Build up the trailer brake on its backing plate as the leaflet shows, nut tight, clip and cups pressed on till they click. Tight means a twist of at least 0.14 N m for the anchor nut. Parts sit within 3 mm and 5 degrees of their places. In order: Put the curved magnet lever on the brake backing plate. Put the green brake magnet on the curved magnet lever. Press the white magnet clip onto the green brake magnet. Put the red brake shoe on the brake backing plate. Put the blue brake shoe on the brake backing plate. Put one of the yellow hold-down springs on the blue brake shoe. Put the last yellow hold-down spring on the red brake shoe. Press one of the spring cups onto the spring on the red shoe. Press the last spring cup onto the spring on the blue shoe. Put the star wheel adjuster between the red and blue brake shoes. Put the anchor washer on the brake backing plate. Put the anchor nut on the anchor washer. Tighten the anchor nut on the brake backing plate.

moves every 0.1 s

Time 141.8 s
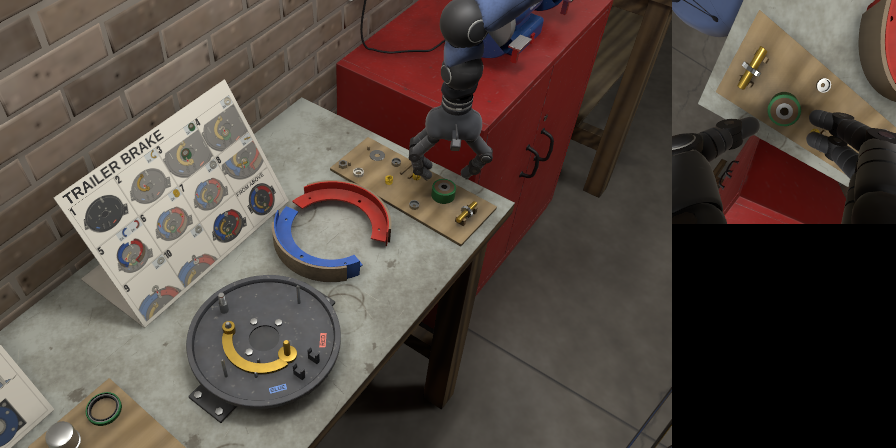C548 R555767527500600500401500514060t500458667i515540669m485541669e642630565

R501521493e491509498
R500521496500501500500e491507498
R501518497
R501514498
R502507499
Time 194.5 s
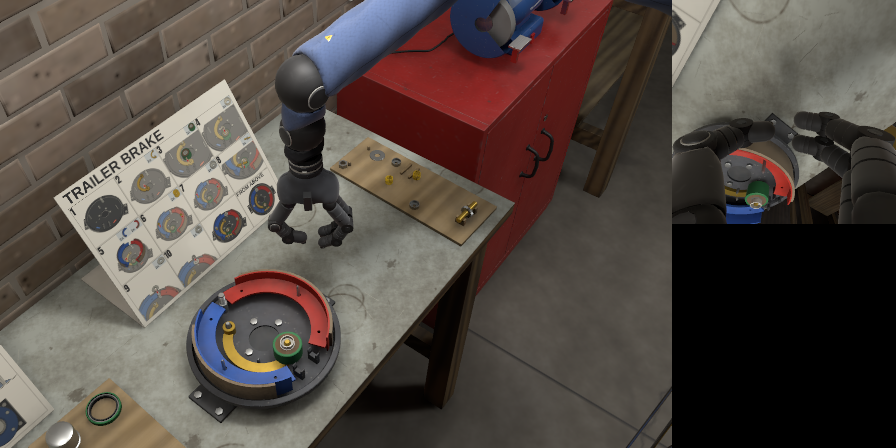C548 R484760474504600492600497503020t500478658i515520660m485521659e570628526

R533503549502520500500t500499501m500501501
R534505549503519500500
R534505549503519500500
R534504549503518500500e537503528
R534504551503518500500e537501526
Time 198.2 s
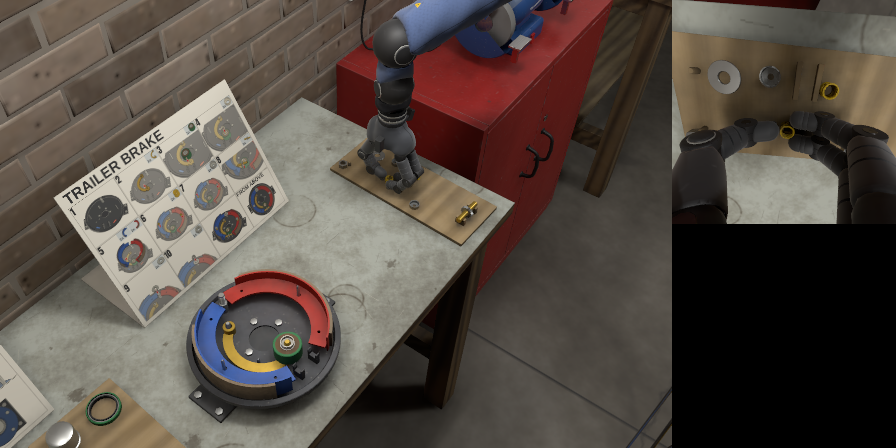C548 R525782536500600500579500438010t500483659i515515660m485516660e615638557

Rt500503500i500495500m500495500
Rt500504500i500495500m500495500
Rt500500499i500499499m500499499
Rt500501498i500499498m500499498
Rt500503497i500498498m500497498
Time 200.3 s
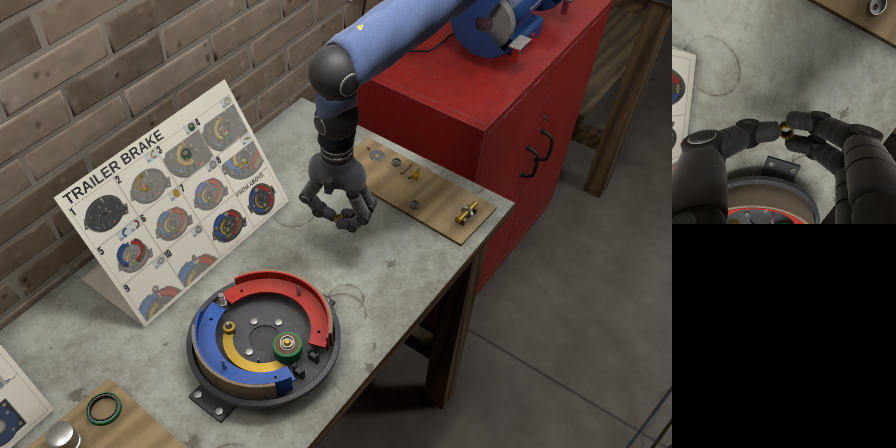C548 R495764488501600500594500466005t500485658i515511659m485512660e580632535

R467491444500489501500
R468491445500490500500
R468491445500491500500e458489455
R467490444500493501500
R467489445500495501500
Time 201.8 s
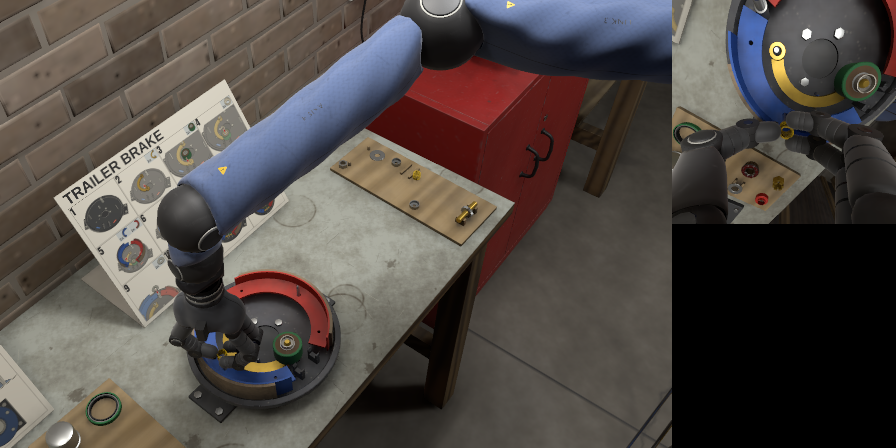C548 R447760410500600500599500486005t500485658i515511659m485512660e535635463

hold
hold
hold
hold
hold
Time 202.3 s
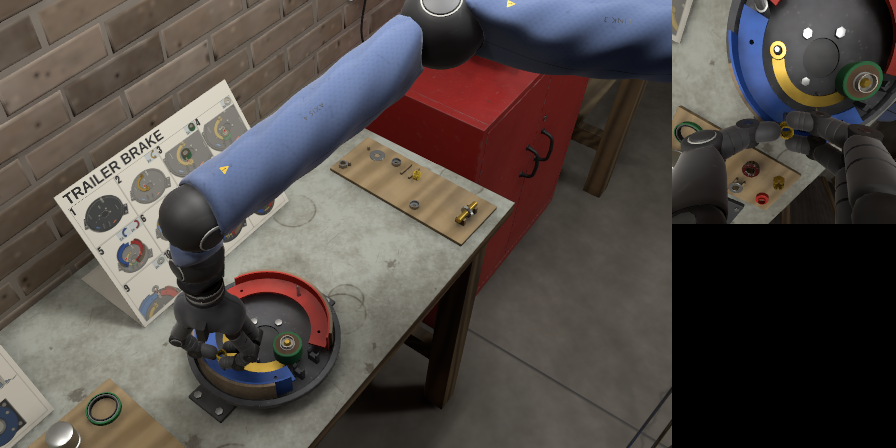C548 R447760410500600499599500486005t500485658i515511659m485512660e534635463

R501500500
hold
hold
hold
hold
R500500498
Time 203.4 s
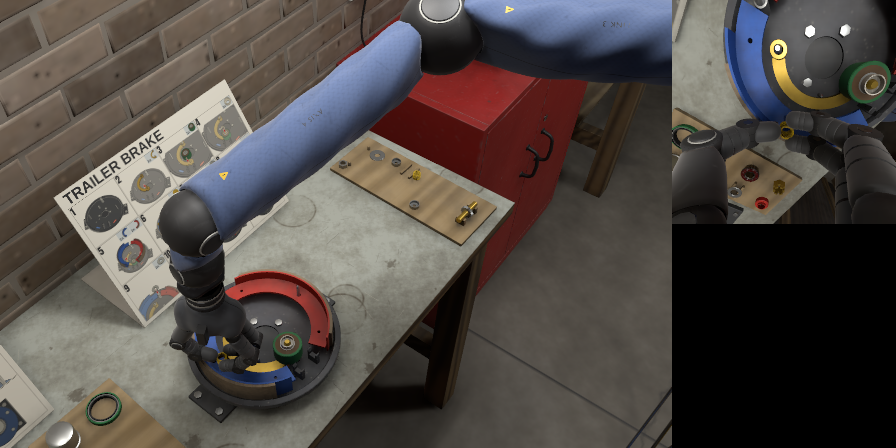C548 R446763410500600499599500486005t500485658i515511659m485512660e534637463

R501503499
R501502499
R501501499
R501501498
R501502498
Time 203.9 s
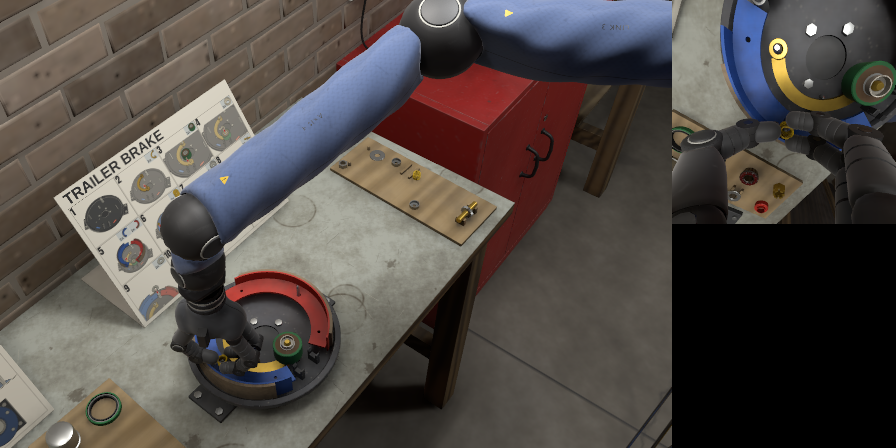C548 R446765410500600499599500486005t500485658i515511659m485512659e534638462

hold
R501498499
hold
hold
hold
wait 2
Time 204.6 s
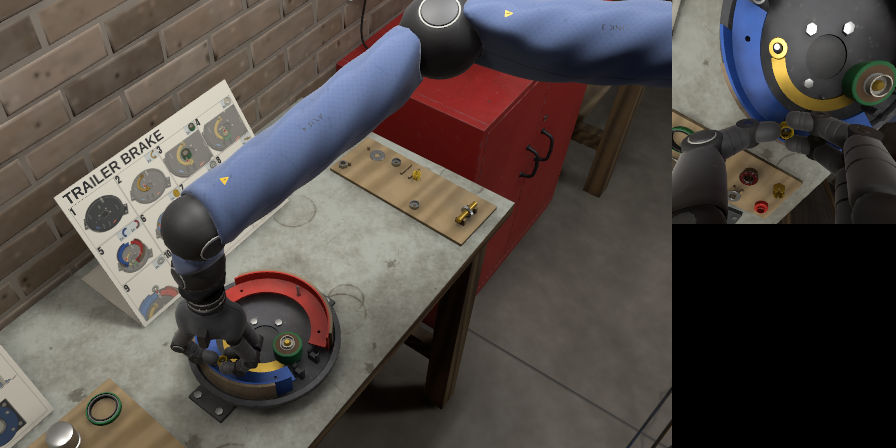C548 R446765410500600499599500486005t500485658i515511659m485512659e534638462

Rt500502499m500498499
Rt500501500i500499500m500499500
Rt500499500i500501500m500501500
Rt500498500i500502500m500502500
Rt500496500i500504500m500504500
Rt500496500i500505500m500505500
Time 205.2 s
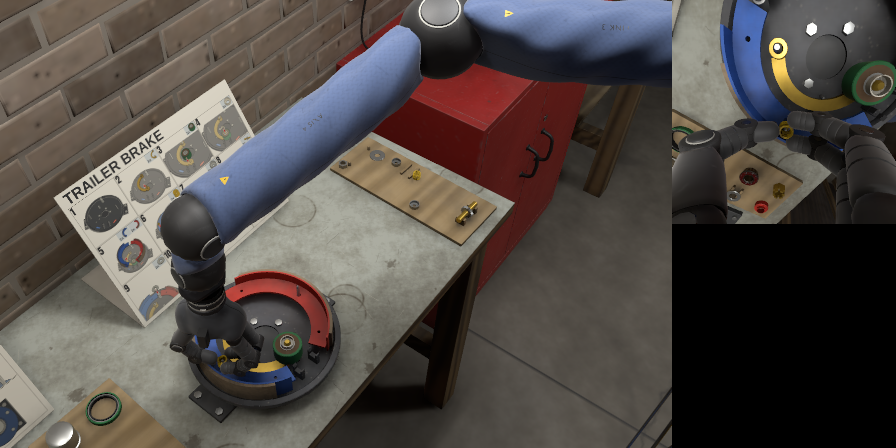C548 R446765410500600499599500486009t500482658i515513660m485514659e534638462

Rt500496500i500506500m500506500
Rt500496500
hold
Rt500497501m500501501
hold
Rt500499501
Rt500499501
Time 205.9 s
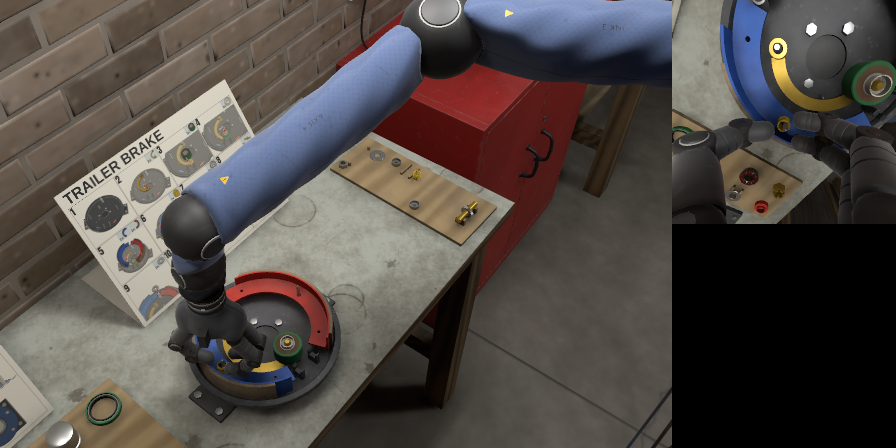C548 R446764410500600499599500486020t500477658i515519660m485520660e534638462

hold
Rt500500501
R501497500t500498501i500502500m500502500
R505486505t500497501
R511476512t500499500
R522479528500502500500t500501500
R533490543500504499500
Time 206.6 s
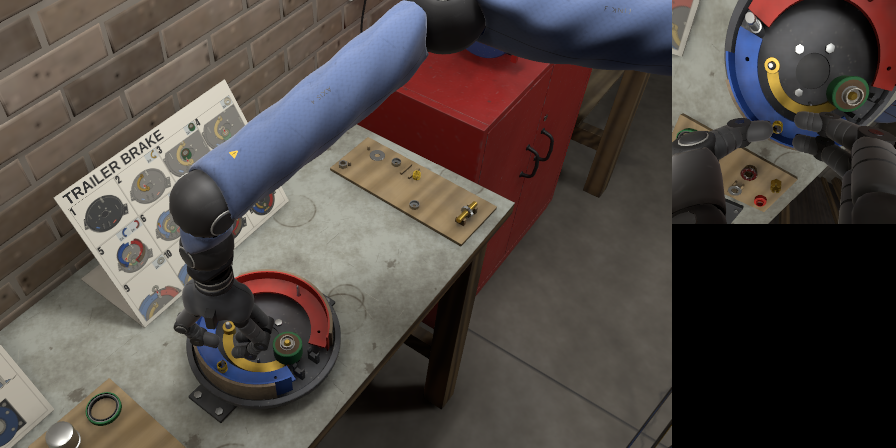C548 R451757417499600500599501485023t500476659i515521660m485522660e538633474

R537498549500504499500
R537501549500505499500
R536503549500506499500e526499549
R536503548500506499500
R536502547500506499500
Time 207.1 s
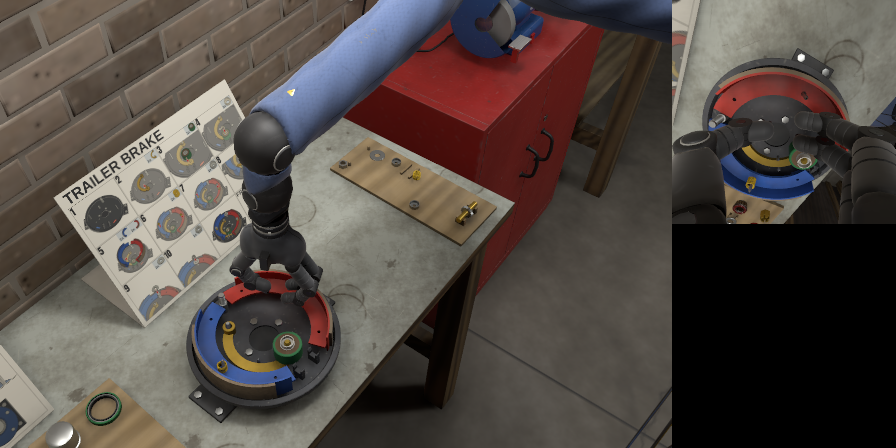C548 R471758445499600500597501475022t500477659i515521660m485522660e553631505

R536502547500506499500
R536502548500507499500
R536502548500507499500e534500539
R536503549500507499500e535499537
R536502548500508499500
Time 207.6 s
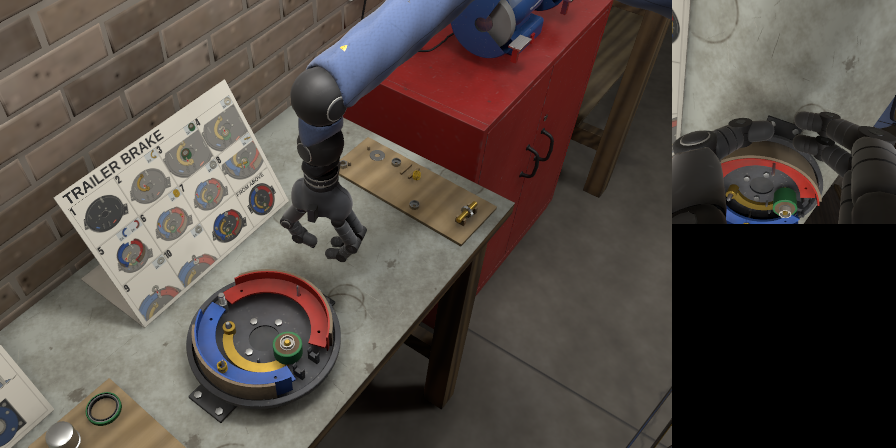C548 R491760473499600500593501462022t500477659i515521660m485522660e573631529

R536502548500508499500
R536502548500507499500
R536502549501507499500
R536502549501507500500e541499528
R536502548500506500500e543497526
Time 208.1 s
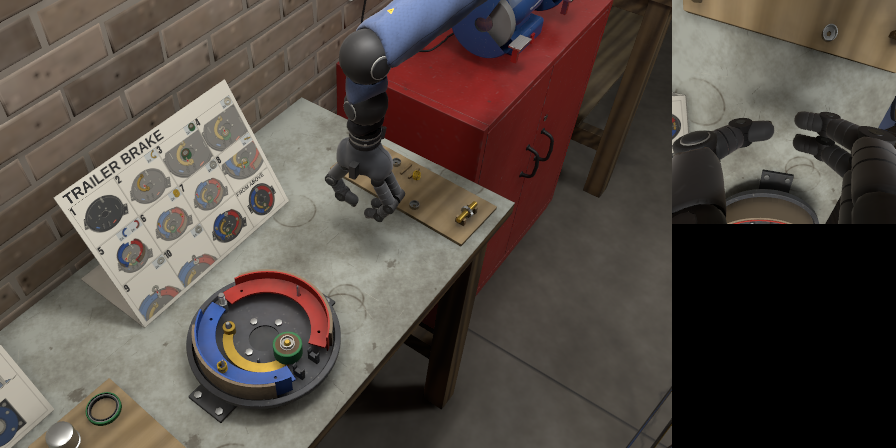C548 R511762500500600500586500450022t500477659i515521660m485522660e597631548

R536501548500506499500
R537502548500506499500
R536503548500505500500
R534504547501505500500e540502517
R532505543501504500500e535500513
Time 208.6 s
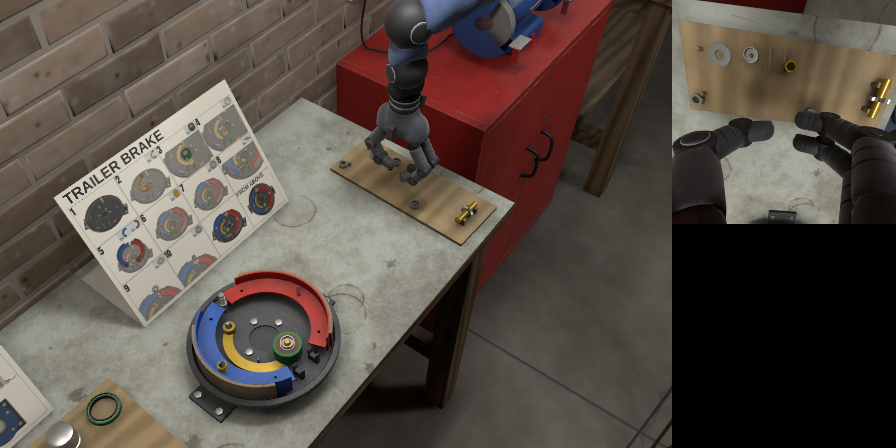C548 R531765528500600500581500441022t500477659i515521660m485522660e622631560

R524507531
R515509519500501500500
R507508508
hold
hold
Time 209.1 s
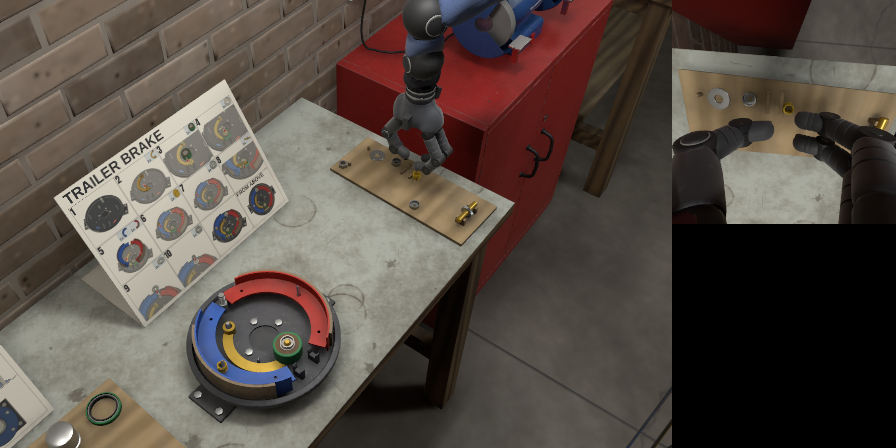C548 R538769538500600500579500439022t500477659i515521660m485522660e631632563

hold
hold
hold
R501497498
hold
hold
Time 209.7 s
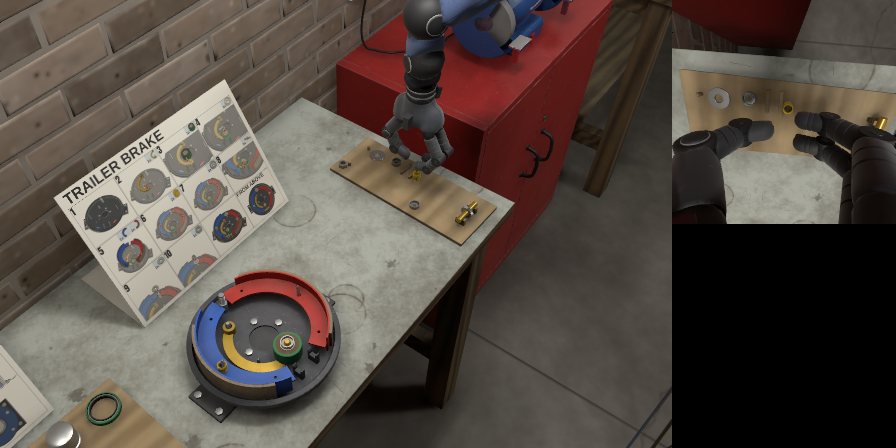C548 R538768538500600500579500439022t500477659i515521660m485522660e631632563

hold
R503506501500506500500
R505514504500512500500
R506518504501512500500
R505520502501510500500
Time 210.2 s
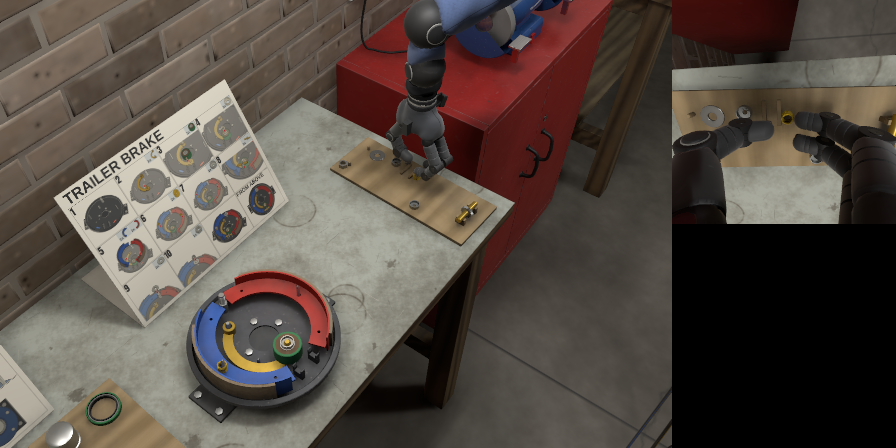C548 R540775540500600500569500428022t500477659i515521660m485522660e631635563

R503517500500506500500
R502513499
R501506498
hold
hold
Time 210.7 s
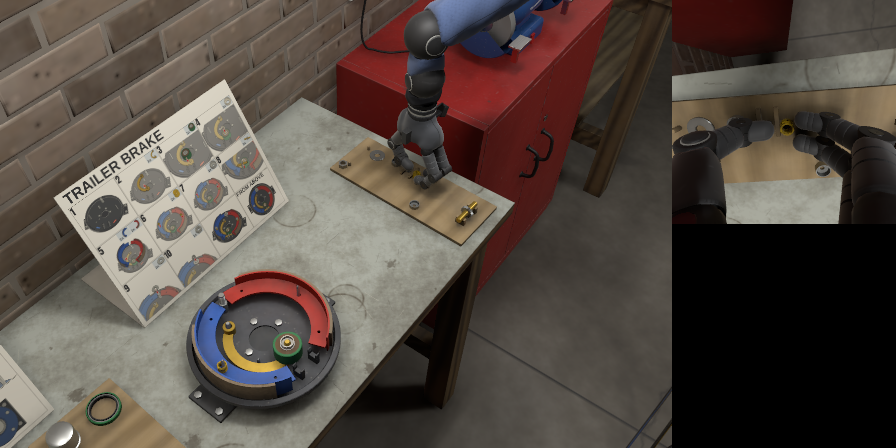C548 R540780540501600500566500425022t500477659i515521660m485522660e630638562

hold
Rt500505500i500495501m500495500
Ri500495501
Rt500505500i500495500m500495500
Rt500504500i500494500m500495500
Ri500494500m500495500
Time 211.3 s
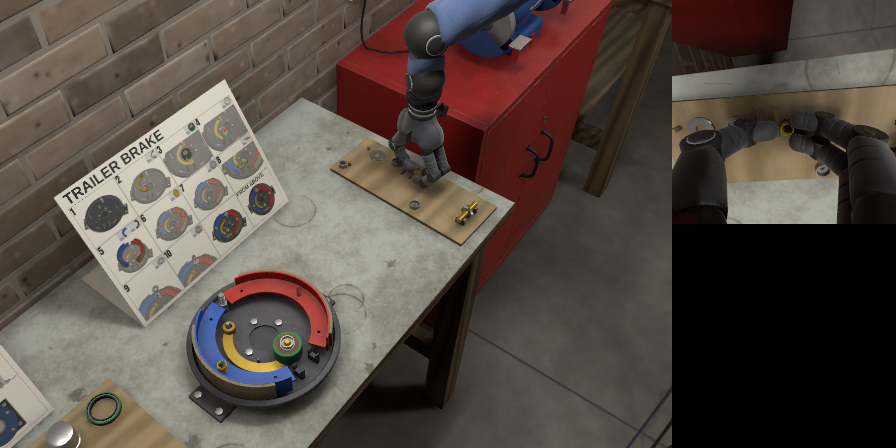C548 R540780540501600500567500425011t500483659i515516660m485516660e630638562

Rt500503500i500495500m500495500
Rt500504499i500494499m500494499
Rt500500499i500499499m500499499
Rt500501498i500498498m500499498
Rt500503497i500497498m500498498
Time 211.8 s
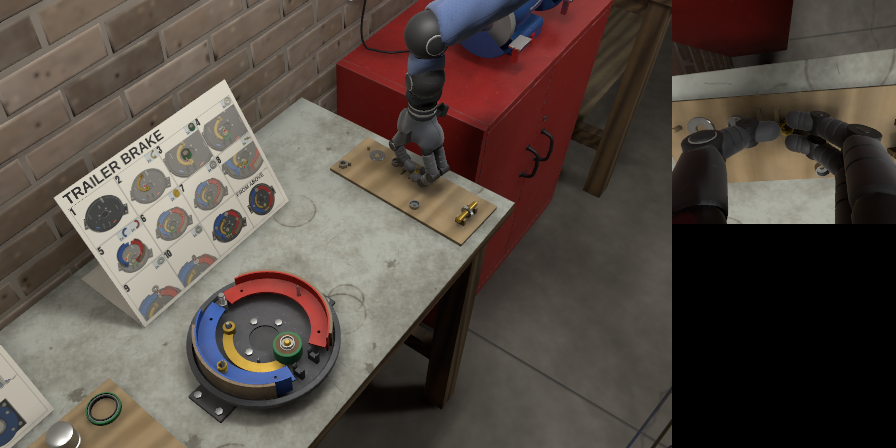C548 R540780540500600500567500425006t500484659i515511660m485512660e630638562

Rt500503498
hold
hold
R497486493
R491475485500501500500e492491498
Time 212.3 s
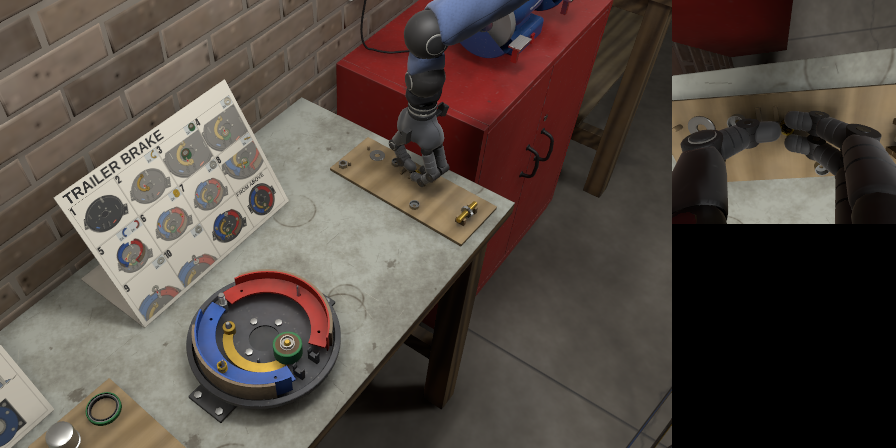C548 R540778539500600500566500425003t500485658i515509659m485511659e630638562

R481474471500502500500m500498500e479490494
R472480458500503500500t500502499i500498499e467496489
R469485452500504500500t500503499e462502486
R467488451500505500500m500498499e461501484
R468490450500506500500t500503500i500498500m500497499e457502481
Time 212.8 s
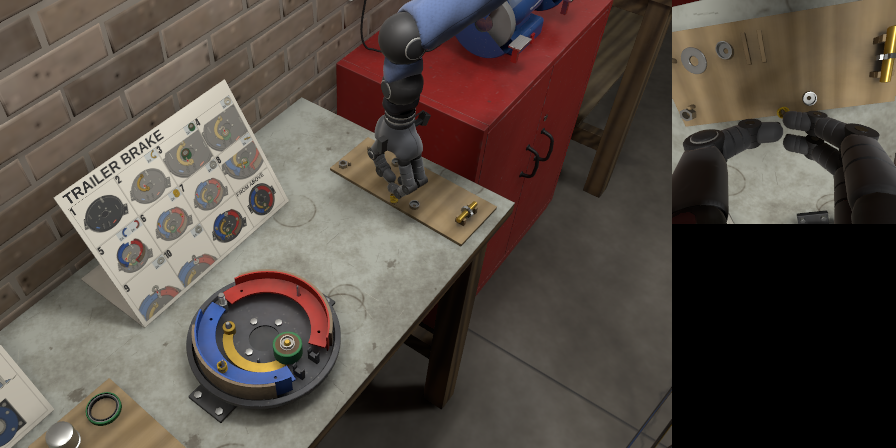C548 R525769517500600500561500421000t500488657i515508659m485510659e614635556

R468489451500506500500t500502500i500498500e457502479
R475490461500505500500i500498500
R489494481t500502500i500498500m500498500
Ri500498500
Rm500498500
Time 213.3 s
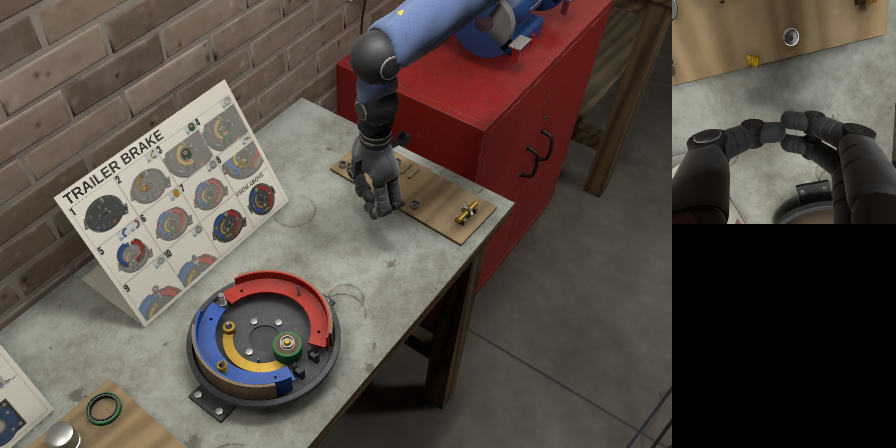C548 R514766502500600501556500417000t500490657i515505659m485507659e600635549

R501498499500500500500t500502500i500498500
R501498500500496500500
R504498507500483500500t500496500i500505500m500505500
R507498515501470500500t500488502i500512500m500512501
R508499517501461500500t500485501i500512500m500516501
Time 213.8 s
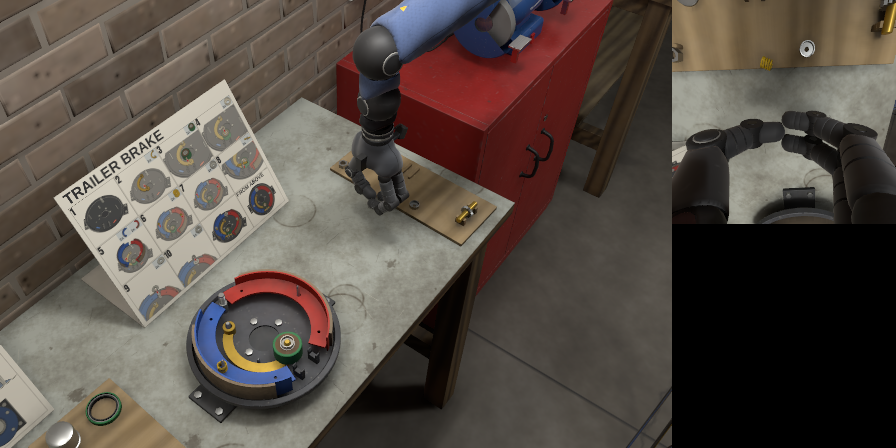C548 R516765506500600501574500433000t500487658i515509659m485510659e602633551

R508501516500456500500t500489501i500514501e507492504
R508502514500456500500e505490505
R507501513500456501500
R507501512500455500500
R506501513500456500500e502490501
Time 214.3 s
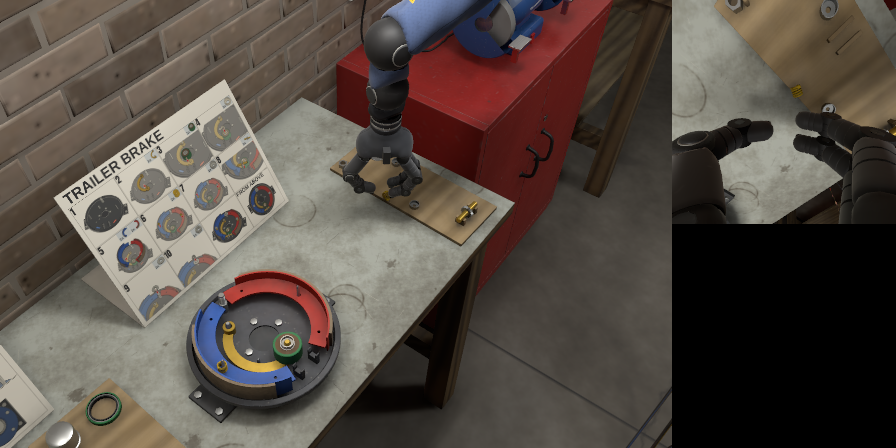C548 R520767515500600500599500513024t500476659i515522660m485522660e606628553

R506502514500456500500e502491501
R507503515501457500500e504495502
R508506514501463500500e504499502
R507507512500472500500e504504502
R504503507500485500500e505506503
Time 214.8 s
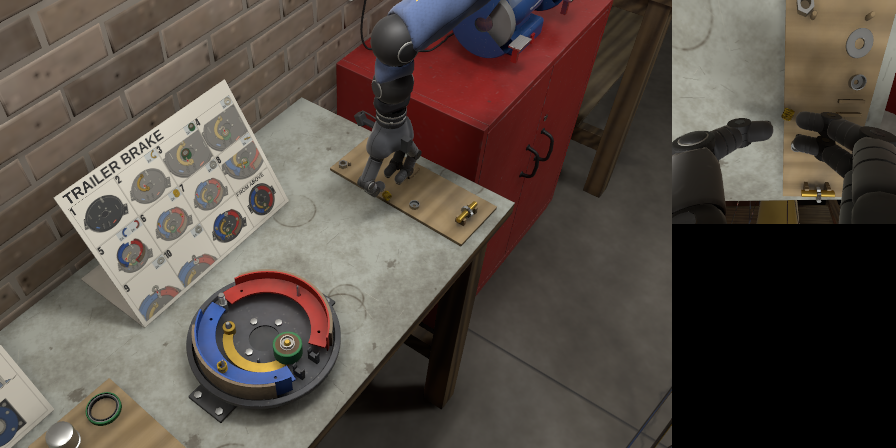C548 R523771523500600500565500576025t500476659i515523660m485523660e609625554

R501499501
hold
R500498497
R500501498
R498507500500500501500
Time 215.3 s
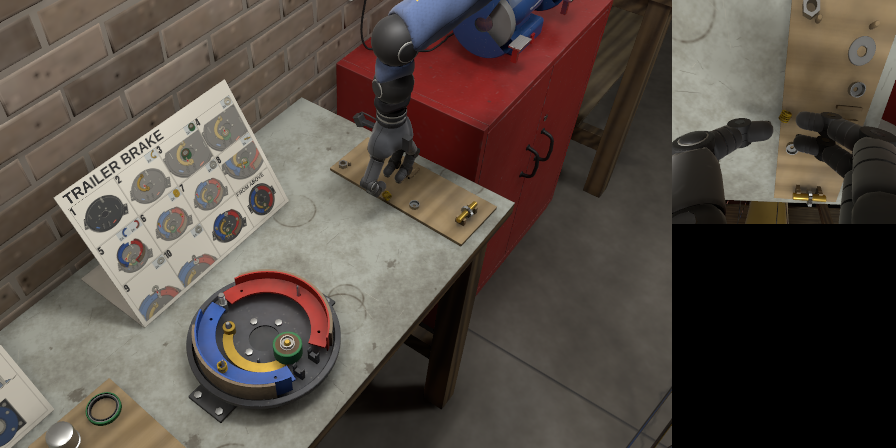C548 R523771523500600500563500578024t500476659i515523660m485523660e609626554

R497513501
R498516501
R498516501
R500512499
R501507499e500513500
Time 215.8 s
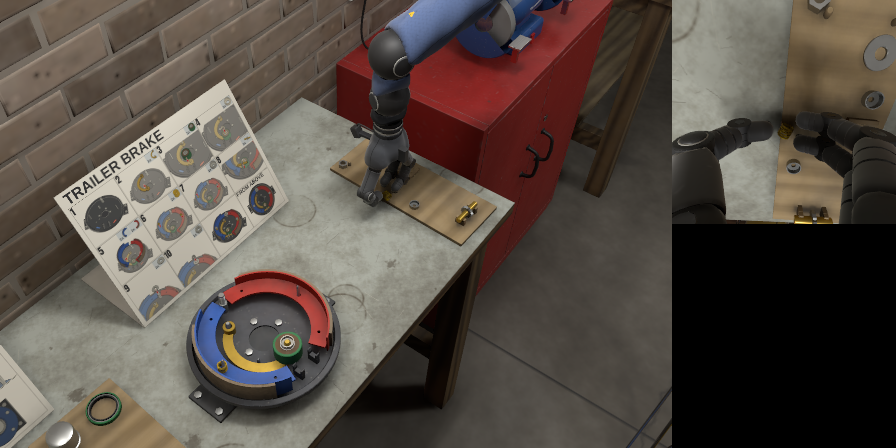C548 R522780524500600500562500578024t500476659i515523660m485523660e606631553

R501502499
hold
hold
hold
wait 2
R501498500
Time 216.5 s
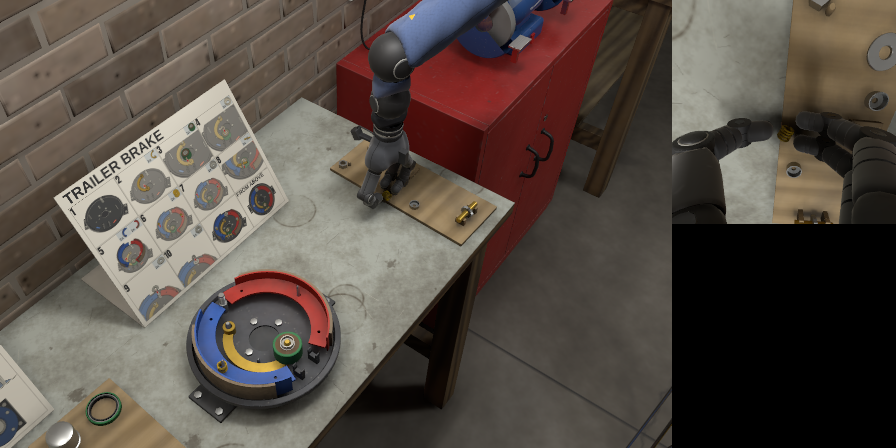C548 R522781524500600500562500578024t500476659i515523660m485523660e607633553

hold
hold
hold
R501499498501500500500
R501500498
R501501499
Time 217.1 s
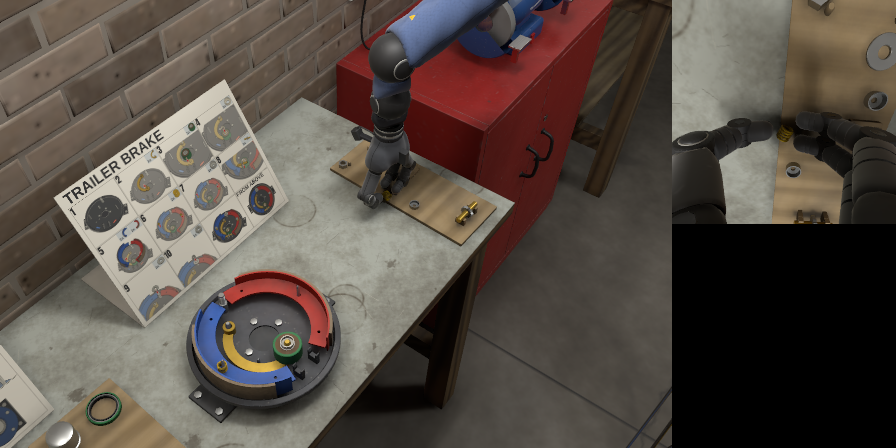C548 R522781524500600500562500578024t500476659i515523660m485523660e607633553

R500501499
R500501499
hold
R501500498
R501501498
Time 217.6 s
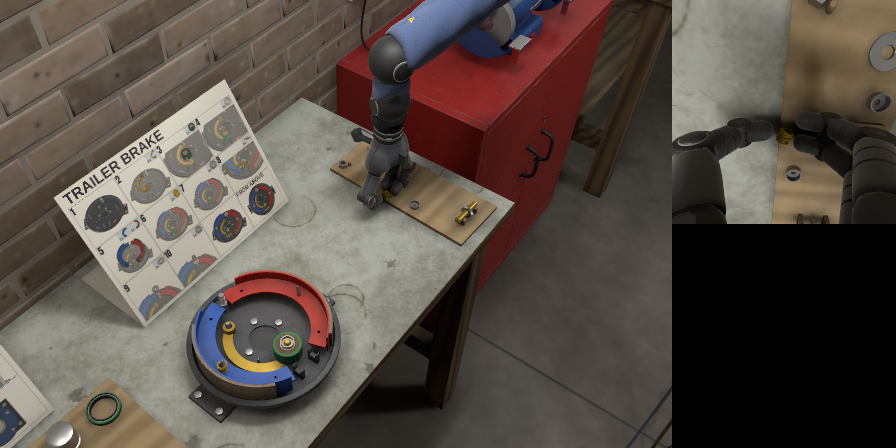C548 R522782525500600501562500578024t500476659i515523660m485522660e607634553

R501498499
hold
hold
hold
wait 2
R502498499500501499500t500504500i500498500m500498500
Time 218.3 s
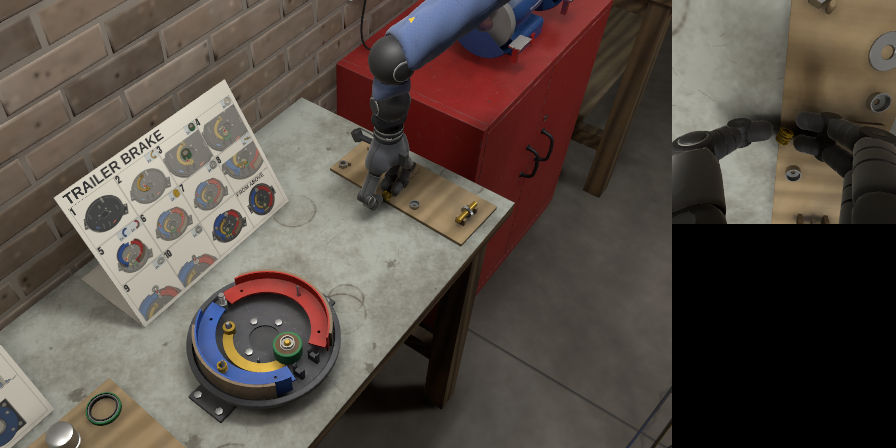C548 R522782525500600500562500578024t500476659i515523660m485522660e607634553

Rt500507500i500495500m500496500
hold
R500498499i500495500m500496500
Rt500502500i500495500m500496500
Rt500502500i500495500m500496500
